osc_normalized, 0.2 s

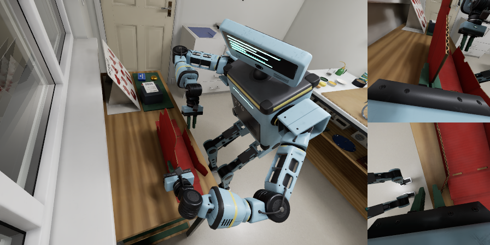R 386 -65 44, 6 42 -91, 100 -8 3, 20. L 589 151 85, -3 -95 -33, -100 5 -5, 3. Base. Camera 775 488 734, -37 -61 -71, -92 37 16

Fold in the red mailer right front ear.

[0.129, -0.101, -0.039, 0.000, 0.000, 0.000, 0.63, 0.000, 0.000, 0.000, 0.000, 0.000, 0.000, 0.95, 0.000, 0.000, 0.000]
